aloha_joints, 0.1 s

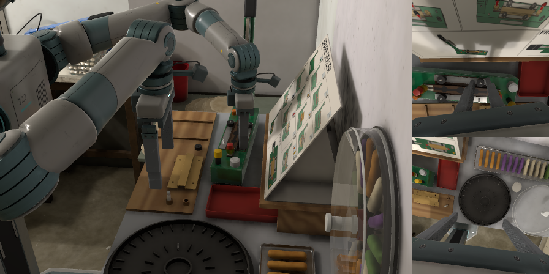R joints 118 47 -89 114 -64 101 -110, 496 -232 292, 0 0 -100, 0 -100 0, 128. L joints 100 34 -102 94 -83 83 -115, 644 182 85, 0 0 -100, 10 -99 0, 30. Torso joints 663. Base. Camera 689 -1047 870, -10 84 -53, 99 10 -3
[1.741, 0.593, -1.783, 1.645, -1.442, 1.441, -2.010, 0.24, 2.053, 0.818, -1.560, 1.993, -1.118, 1.760, -1.921, 1.00, 0.663, 0.000, 0.000, 0.000]

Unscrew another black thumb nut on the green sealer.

[1.718, 0.596, -1.752, 1.643, -1.458, 1.461, -2.628, 0.24, 2.052, 0.819, -1.561, 1.995, -1.120, 1.758, -1.920, 1.00, 0.664, 0.000, 0.000, 0.000]
